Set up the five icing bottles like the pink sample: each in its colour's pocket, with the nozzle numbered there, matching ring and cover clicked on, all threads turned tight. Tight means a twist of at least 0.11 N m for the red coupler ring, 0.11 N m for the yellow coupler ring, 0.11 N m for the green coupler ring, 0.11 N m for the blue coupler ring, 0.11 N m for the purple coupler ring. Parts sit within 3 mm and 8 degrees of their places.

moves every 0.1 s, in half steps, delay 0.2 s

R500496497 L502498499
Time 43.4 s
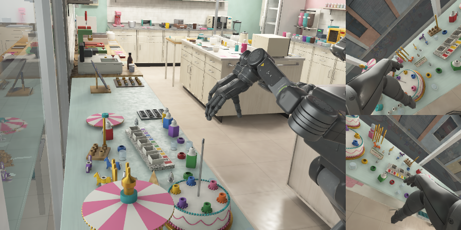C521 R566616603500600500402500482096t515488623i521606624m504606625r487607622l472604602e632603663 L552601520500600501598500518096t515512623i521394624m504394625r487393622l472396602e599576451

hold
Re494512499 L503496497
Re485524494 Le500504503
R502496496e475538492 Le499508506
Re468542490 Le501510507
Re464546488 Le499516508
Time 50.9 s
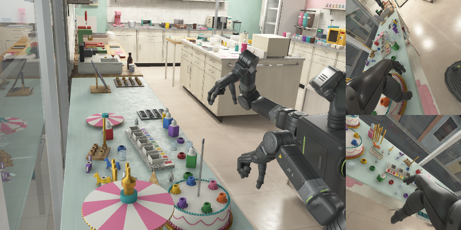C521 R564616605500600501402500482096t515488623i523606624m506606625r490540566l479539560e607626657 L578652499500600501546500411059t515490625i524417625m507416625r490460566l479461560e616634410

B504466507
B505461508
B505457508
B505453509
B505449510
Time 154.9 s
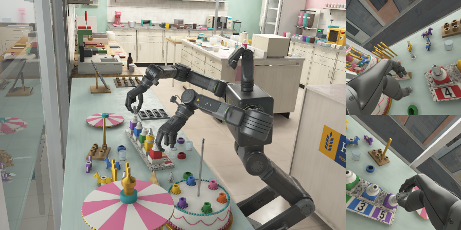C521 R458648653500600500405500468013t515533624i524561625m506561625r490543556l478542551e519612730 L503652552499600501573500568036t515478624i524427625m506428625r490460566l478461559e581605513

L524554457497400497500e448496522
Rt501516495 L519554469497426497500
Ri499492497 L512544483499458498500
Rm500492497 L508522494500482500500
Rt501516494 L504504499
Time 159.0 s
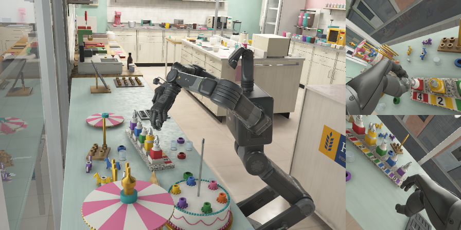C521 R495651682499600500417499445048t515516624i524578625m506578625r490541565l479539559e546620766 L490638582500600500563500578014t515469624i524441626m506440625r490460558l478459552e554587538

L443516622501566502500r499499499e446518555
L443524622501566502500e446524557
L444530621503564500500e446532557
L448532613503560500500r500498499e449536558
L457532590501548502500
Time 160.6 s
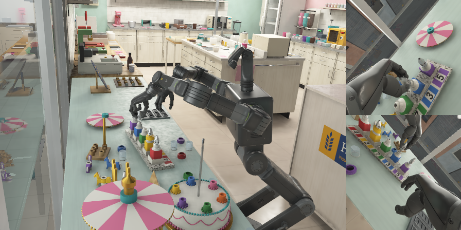C521 R498654684500600500418500443052t515513624i524581625m506581625r490540566l479539559e549621768 L466648634500600500600500494013t515469624i525441626m506439625r490457556l478458551e532596563

hold
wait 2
L503500500508500501500
L504504502517500502500
L504510499515500503500
L503512497
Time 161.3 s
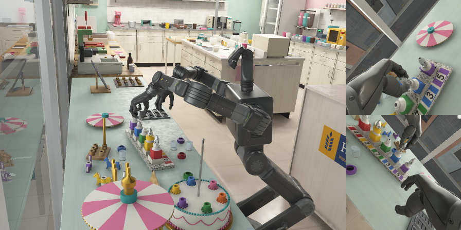C521 R498654683500600500418500443052t515513624i524581625m506581625r490540566l479539559e549621768 L466648633499600502600501494013t515469624i525441626m506439625r490457556l478458551e532597562

L502514499
L502516499t503486496i498509497
L503516500
L503514497t502489497i498507498m500504499
L503508497t500496499i499502499m500501499
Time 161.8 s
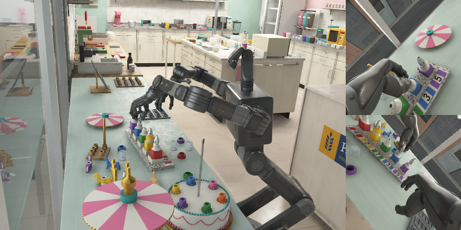C521 R498654683500600500418500443052t515513624i524581625m506581625r490540566l479539559e549621768 L466652634498600508600502495013t515469624i525442626m506440625r490457556l478458551e532600559

Lt500501500i500499500m500499500
L502502499t500501500i500499500m500499500
L502496499499500498500t500502500i500498500m500498500
L502468499490500498500t500502500i500498500m500497500e502476522
L502436496485498497500t500506500i500493500m500494500r500501501l500501501e507458533
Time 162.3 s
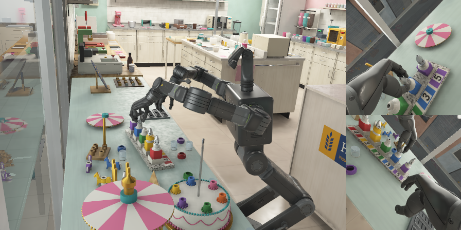C521 R498654683500600500418500443052t515513624i524581625m506581625r490540566l479539559e549621768 L467654634498600508600502495017t515471624i525440626m507438625r490457556l478458551e532601559

L501422470487484497500t500510500i500488500m500490500r500501502l500501504e517454517
R506498495 L502438436494468499500t500501500i499497500m500499500r500502506l500501503e521468491
R516502469 L497474393500448500500t500502500i499495500m500497501r500501504l501501505e525480467
R529510437 L496512369500436500500t500501500m500497500r500501506l501501504e521494459
R543520408 L494536357500428500500r500501505l501501504e518502459
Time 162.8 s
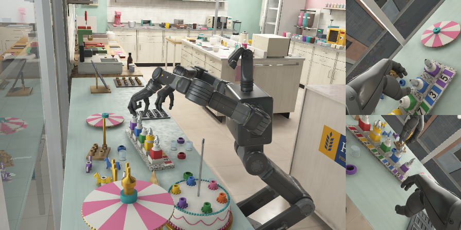C521 R498654683500600500418500443052t515513624i524581625m506581625r490540566l479539559e549621768 L466642628500600500600500505033t515478624i524430626m507430625r490458559l478460554e534593562

R555526387 L494540355500426500500t500501500m500499500r500501503
R560530378e411480410 L495538359500428500500m500499500r500500502
R562532377e411476395 L496538360499428498500
R561538379 L496538360497428500500
R558542388 L495538359497428500500m500501500e502522477
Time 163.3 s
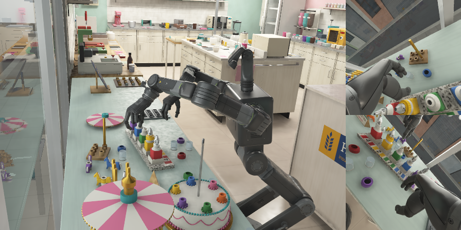C521 R508660661500600501418500443052t515513624i524581625m506581625r490540566l479539559e533618754 L464649595500600501580500559036t515479624i524428626m507427625r490460565l479461559e539594551

R544546415499500498500 L495538359498428501500m500501500e499526480
R529542447 L495536359500428500500e494528487
R515528477 L496538363500430500500
L496534376498436501500
L498538403497448500500
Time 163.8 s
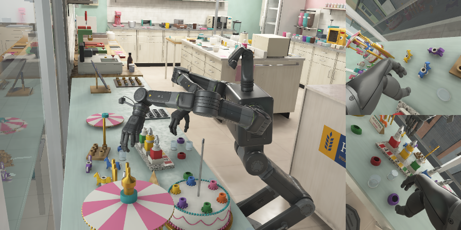C521 R519670637500600501418501443052t515513624i524581625m506581625r490540566l479539559e517617728 L463659559500600501531499595036t515479624i524428626m507428625r490460566l479461559e540600545

L499536436497466500500
L500524472500484500500
hold
hold
hold
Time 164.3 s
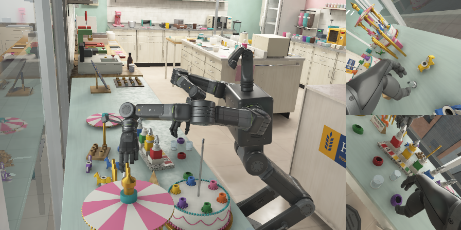C521 R520672637500600500418500443052t515513624i524581625m506581625r490540566l479539559e517618727 L462668538500600500493500600036t515479624i524428626m507428625r490460566l479461559e536609544

hold
hold
R501498504 L501496504
R501498504 L502496506
hold
hold
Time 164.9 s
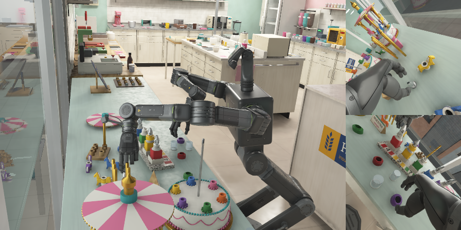C521 R520672637500600500418500443052t515513624i524581625m506581625r490540566l479539559e517618727 L462668538500600500493500600036t515479624i524428626m507428625r490460566l479461559e536609544

hold
R504512505t500502500i500499500m500499500 L500516503t500499500i500502499
R505526509t501507500i499497500m500497500r500500499l500501499 L498534504t500494499i500504499m500502499r500500499e491512508
R505536509t500503500i500498500m500498500r499500500l500501500 L500548503t500498500i500503500m500502500r500501500
R502536506t500504500i500495500m500495500l500500501 L501546502t500496500i500504500m500504500r500500501
R503528503t500504500i500495500m500495500r500500501 L503536500t500497500i500504500m500504500r500500501
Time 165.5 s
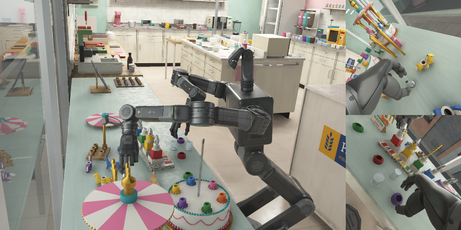C521 R520674638500600500418500443049t515516624i524580625m506579625r490540566l479539559e517620728 L461671538500600501493499600033t515477624i524430625m507428625r490460566l479461559e536610545

R503518500m500495500 L501522502t500496500i500505500m500504500
Rt500503500i500496500m500495500 L501508502t500496500i500504500m500504500
Rt500503500i500496500m500495500 Lt500496500i500505500m500504500
Rt500503500i500496500m500495500 Lt500496500i500505500m500504500
Rt500499500i500496500m500501500 Lt500496500i500505500m500504500
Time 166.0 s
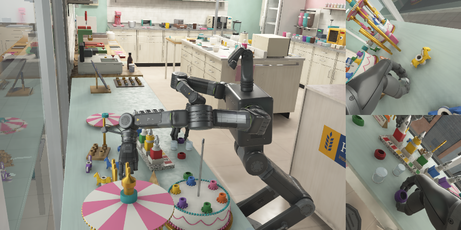C521 R520680638500600500418500443037t515521624i524573625m506572625r490540566l478539560e516624728 L461679538500600500493500600022t515472624i524436625m507434625r490460566l479461559e535614545

Ri500496500 Lt500501500i500503500m500504500
R500494503t500504499i500499500m500497499 L503492503t500495498i500502499m500501499r500500499
R496472508500494500500t501511498i500499499m500494498r500500498l501500498 L503466503t501489497i499503498m499503498r500500497l500500498
R491446518500486500500r500500497 L505438509498504501500t501484496i499505498m499504498l501500497
R477428542500466500500t500508499i499498499m500496499r500500497l501500497 L508420538498520501500t501486496m500506498r500500497
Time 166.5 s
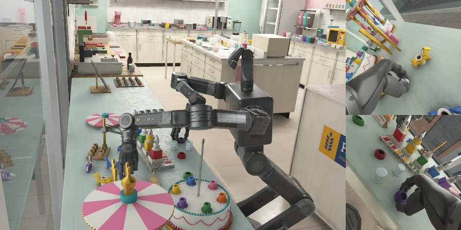C521 R520680638500600500418500443035t515520624i524569625m506571625r490540566l478539560e516624728 L461679539500600500493500600016t515471624i524441626m507438625r490460566l479461559e535613545

R464426566500446500500t500509499i499496500m500495499r500500497l501500497e571466618 L514422571500540500500i499507498r500500497l501499497e522448495
R452432581498436501500t500510498i499495499m500494498r500500497e582480622 L516432595499552498500m500507497r500500497e525450495
R452440581498436501500t501512498i500494499m500493498r500500497l500500498 L517446600499554498500r500500497l500500498e520458499
R451448579498434501500t501514497m500492498r500500497l500500498 L516458601500556500500r500500497l500500498e516468500
R450454578500432500500i499494499l500500498e541516547 L513458598502558499500e514472501
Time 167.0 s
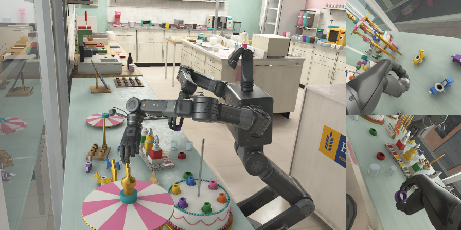C521 R514665649500600501440501420032t515523624i523570625m506570625r490540562l479539556e528617748 L463663550500600500515500599013t515467624i524440625m507437625r490460561l479460555e539603543

R451460579500430500500r500501497l500501498e523516525 L516460598502558499500e514474501
R446458586500424500500l500501498e506514508 L518454607502562499500r500499498l500499498e511474507
R444454595500416500500 L520452618500568500500e507474512
R441450601498410501500r500501499l500501499 L520452628500574500500e504474517
R439450602500408500500 L521458633500576500500r499499499l500499499
